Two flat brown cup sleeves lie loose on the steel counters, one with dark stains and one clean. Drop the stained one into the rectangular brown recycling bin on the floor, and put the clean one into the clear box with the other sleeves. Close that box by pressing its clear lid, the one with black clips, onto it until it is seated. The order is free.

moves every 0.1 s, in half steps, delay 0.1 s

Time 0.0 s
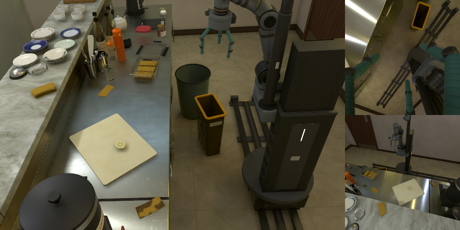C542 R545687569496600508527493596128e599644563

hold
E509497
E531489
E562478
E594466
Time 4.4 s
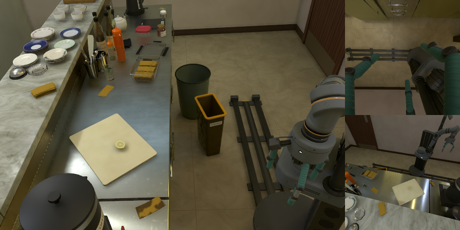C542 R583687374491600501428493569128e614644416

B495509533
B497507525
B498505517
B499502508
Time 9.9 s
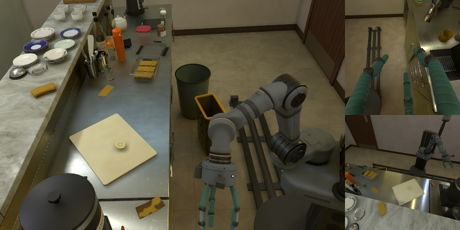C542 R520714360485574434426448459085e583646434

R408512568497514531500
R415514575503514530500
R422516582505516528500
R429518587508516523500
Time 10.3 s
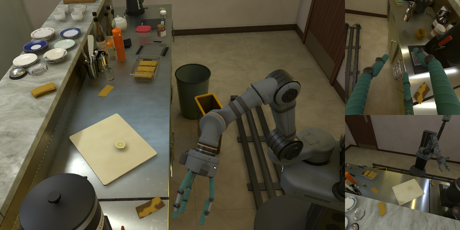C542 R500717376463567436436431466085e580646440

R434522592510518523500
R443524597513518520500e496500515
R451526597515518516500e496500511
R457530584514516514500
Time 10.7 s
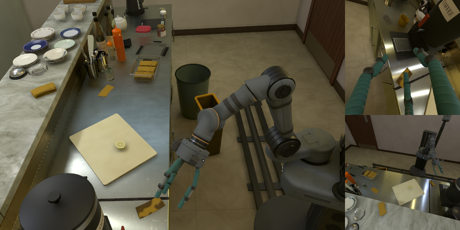C542 R487722397445565447443425467085e579646444

R459538572514514512500
R461546545510510509500
R463552518507506505500
R465554498504504501500
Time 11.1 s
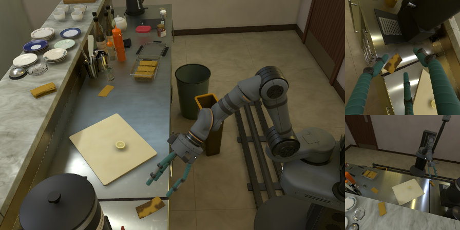C542 R478732410436564458445423466085e571648444

R471548485
R479534483
R486520488
hold
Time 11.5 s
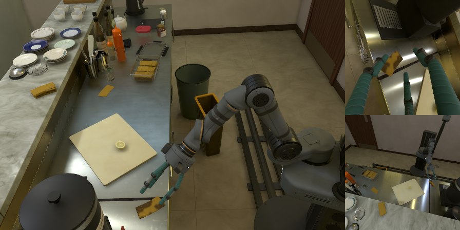C542 R472741408436565459445424465085e563653441

hold
hold
hold
R495508497500500500495
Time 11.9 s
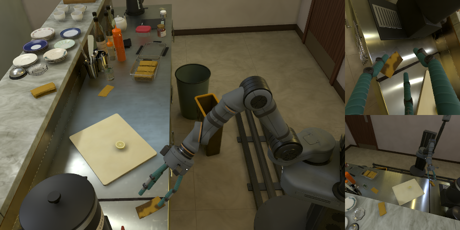C542 R472742408435565460445424466085e563653440

R491516493
R482526489500502500500
R478534488
R477538486500502502500
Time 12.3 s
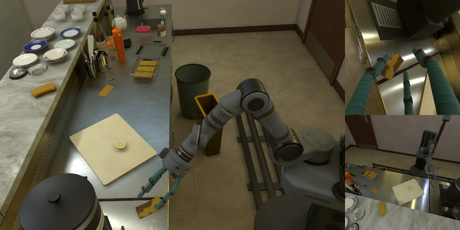C542 R469746406435565460445424466080e558656438

R480534489
R488528492500502500500
R493520497
R498514498
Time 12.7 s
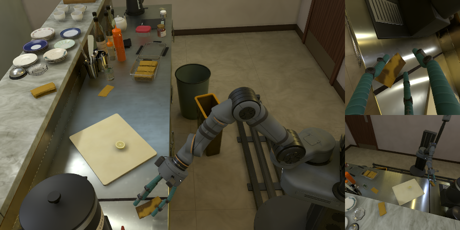C542 R466753404435565460445424467080e553661435

R500508500
hold
hold
R503508504500500500478
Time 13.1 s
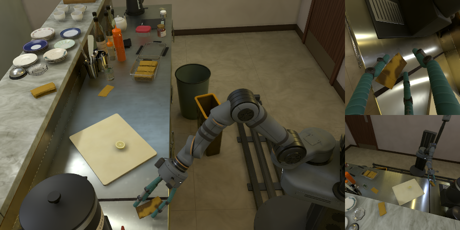C542 R466754404434564460445423467080e552661435

R507508505
hold
hold
hold
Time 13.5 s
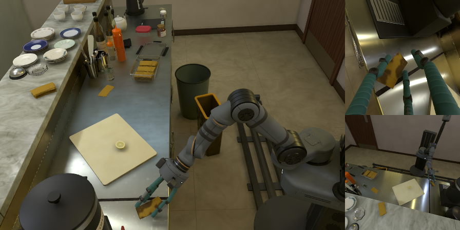C542 R467754404434564460445423467062e553661435

R498504502502500500500
hold
hold
R502496502502500500507
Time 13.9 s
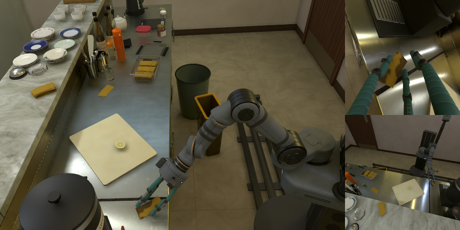C542 R467754404434564460445423467061e553661436

R505488503
R507472505500500500500
R510460512
R516448526
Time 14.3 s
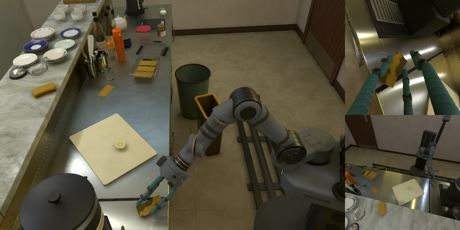C542 R468750405434564461445423467061e557657437

R523442539
R527442552
R528444560
R532450568500502498500
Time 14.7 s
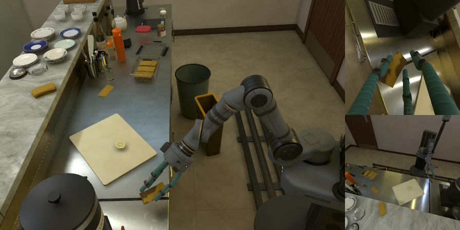C542 R473737415434564461445423467061e568650445

R535458573500506498500
R537468579500512498500
R539480587500516498500
R542488592500522500500
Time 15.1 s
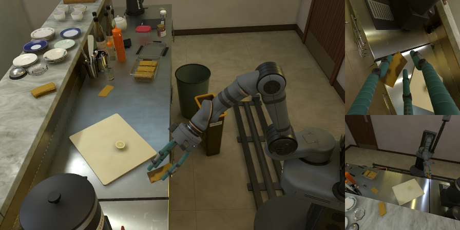C542 R480728431431564466443423471061e580645453

R544494594500524500500
R546498596500526498500
R545498598500526498500
R545498598500526498500
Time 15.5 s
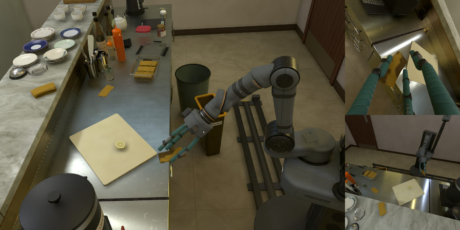C542 R490727452426564479439423482061e592643455

R547498598500526498500
R546496596502526500500
R547496598502526500500e529502489
R547498598500526498500e513502480
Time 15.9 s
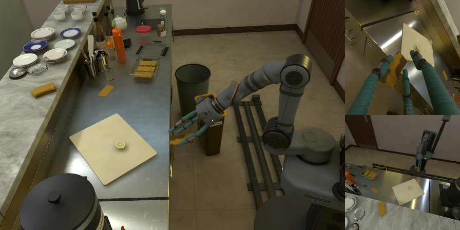C542 R501725473423564493437423494062e600644455

R546498596500528498500e503500479
R545496598502528498500e495500483
R544496596502526498500e488500488
R540498585500524500500e485500494
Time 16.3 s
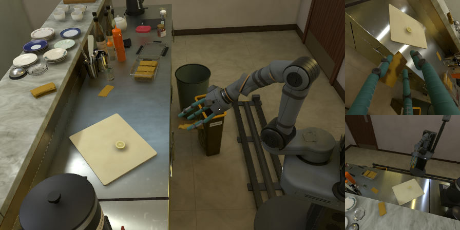C542 R511724495424564508436423507062e599644452

R534496571500520500500e486498498
R525498551502514498500e490498502
R515500532502510498500e494500501
R507500515
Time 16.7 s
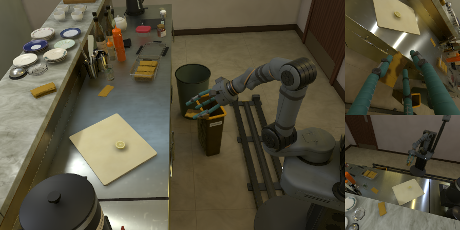C542 R518724508426565518437424515061e597643452

hold
hold
B500499500
B502493500
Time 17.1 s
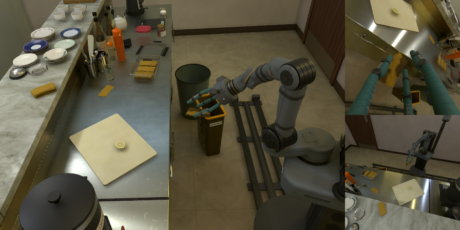C542 R518724509426565519437424516061e597643452

B507484500
B511474500
R499502504 B514464500
B517457500
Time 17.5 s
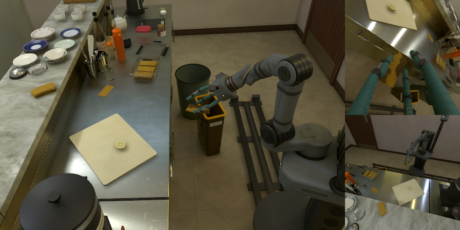C542 R518724520426565519437424516061e597643463

B520451499
B523445499
B524441500
B524440500
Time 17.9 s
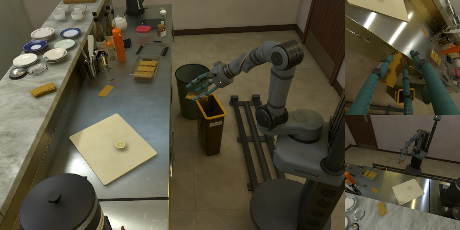C542 R518724547426565519437424516061e597643489

B525439500
B524440500
B523443500
B522448499
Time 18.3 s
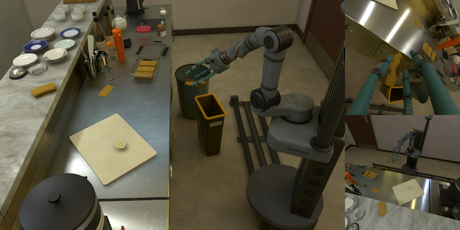C542 R518724575426565519437424516061e597643518

B519454499
B515461500
B512470500
B509479500
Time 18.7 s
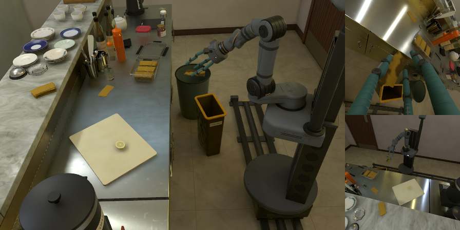C542 R518723595426565519438424516061e596643537

B505489500
hold
hold
hold
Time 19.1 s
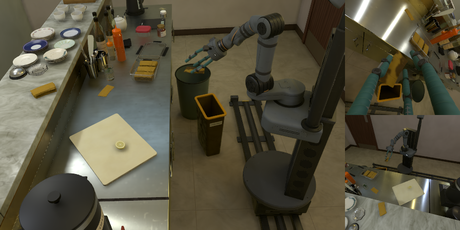C542 R517724598426565519437424516061e596643540

hold
hold
hold
hold
R501508508500502500500
